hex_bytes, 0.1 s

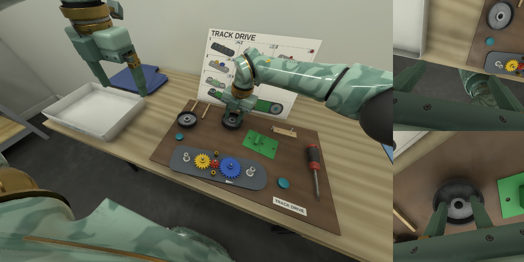R 146 382 372, 0 100 0, 79 0 -61, 40. L -187 188 299, 0 100 0, 93 0 -36, 110. Base. Camera 425, 0 78 63, 100 0 0

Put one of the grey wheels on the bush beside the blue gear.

80280280B800800800A1C800800800800800800000800800800
